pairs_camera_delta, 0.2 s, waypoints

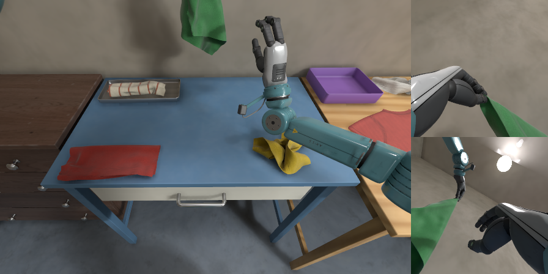R 133 -257 481, -25 -87 42, 7 -45 -89, 34, tips 15 22 124, 21 71 125, 4 71 125. L -20 -467 345, 24 -4 97, -25 96 10, 0, tips 15 -42 125, 21 -52 126, 5 -48 126. Base. Head 0 49. Camera 1270, 0 -66 -75

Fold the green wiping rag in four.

R: position x=+0 y=+0 z=+0 grip=+1 thumb thumb_x=+0 thumb_y=+0 thumb_z=+0 index index_x=+0 index_y=+1 index_z=+0 middle middle_x=+0 middle_y=+0 middle_z=+0 | L: position x=+0 y=+0 z=+1 rotation rx=+0.1 ry=+0.0 rz=-0.1 thumb thumb_x=+2 thumb_y=-18 thumb_z=-8 index index_x=-2 index_y=+12 index_z=-5 middle middle_x=+0 middle_y=+6 middle_z=-3 | base forward=+0 left=+0 turn_left=+0.0 | head pan=+0.0 tilt=-0.1
